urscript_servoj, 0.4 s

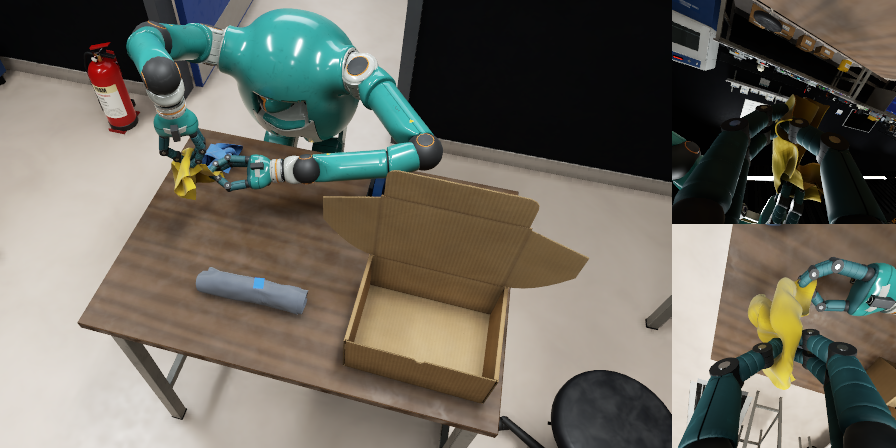R joints 154 37 -98 45 -56 108 105, 581 -67 283, 0 -1 -100, -43 90 0, 0, tips 0 -8 143, 12 8 145, -12 9 145. L joints 100 70 -70 120 -29 2 44, 510 -52 159, 25 -96 -9, 91 27 -31, 0, tips 0 2 144, 12 -3 147, -12 -4 146. Torso joints 351. Base. Camera 1321 470 1184, -58 -15 -80, -25 97 1
servoj([2.6936, 0.6515, -1.7033, 0.7779, -0.9792, 1.8908, 1.8399]) # right
rq_move(255) # right
set_thumb([0.000, -0.008, 0.143]) # right
set_index([0.012, 0.008, 0.145]) # right
set_middle([-0.012, 0.009, 0.145]) # right
servoj([1.7521, 1.2142, -1.2186, 2.0873, -0.5002, 0.0424, 0.7750]) # left
rq_move(255) # left
set_thumb([0.000, 0.002, 0.144]) # left
set_index([0.012, -0.003, 0.147]) # left
set_middle([-0.012, -0.004, 0.146]) # left
set_torso([0.351])
set_base([0.000, 0.000, 0.0000])

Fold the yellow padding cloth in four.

servoj([2.6937, 0.6625, -1.7007, 0.7933, -0.9809, 1.8894, 1.8267]) # right
set_thumb([0.000, 0.011, 0.132]) # right
set_index([0.012, -0.007, 0.138]) # right
set_middle([-0.012, -0.008, 0.138]) # right
servoj([1.8887, 1.2752, -1.3231, 2.0818, -0.4894, 0.1137, 0.8124]) # left
set_thumb([0.000, -0.021, 0.129]) # left
set_index([0.012, 0.019, 0.135]) # left
set_middle([-0.012, 0.015, 0.136]) # left
